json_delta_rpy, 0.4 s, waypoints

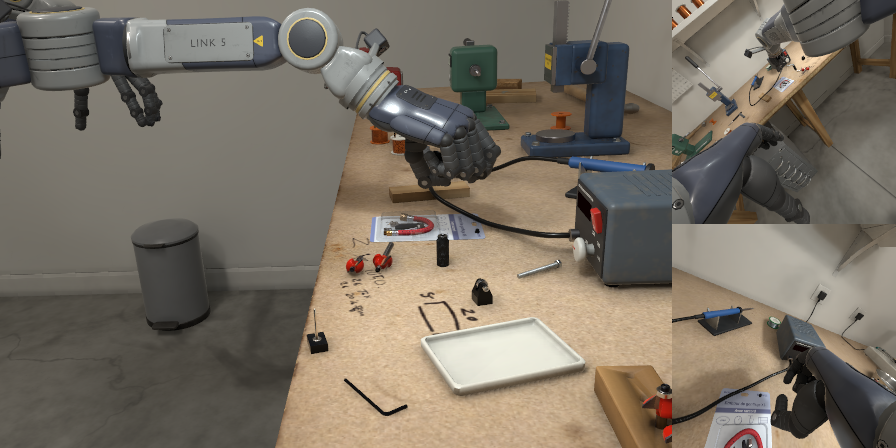R 681 -596 63, 25 -11 -96, 37 -91 20, 7, tips 17 31 107, 18 63 108, 6 44 74, -10 40 66, -21 39 60. L 485 -80 122, -3 -9 -100, -51 86 -6, 96, tips 15 12 123, 21 -106 124, 4 -106 125, -13 -107 122, -28 -104 102. Camera 106 -1069 298, 59 73 -35, 76 -65 -7

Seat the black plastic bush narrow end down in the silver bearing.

{"right": {"position": {"x": 12.0, "y": -3.7, "z": -3.8}, "rotation": {"roll": 6.4, "pitch": -7.8, "yaw": -12.7}, "grip": 0.00, "thumb": {"thumb_x": 0.6, "thumb_y": 6.9, "thumb_z": -3.3}, "index": {"index_x": 0.9, "index_y": -8.6, "index_z": -3.5}, "middle": {"middle_x": 0.0, "middle_y": 0.0, "middle_z": -2.2}, "ring": {"ring_x": -0.6, "ring_y": 0.0, "ring_z": -1.3}, "little": {"little_x": 0.6, "little_y": -0.8, "little_z": -0.8}}, "left": {"rotation": {"roll": 0.0, "pitch": -0.1, "yaw": 0.0}}}
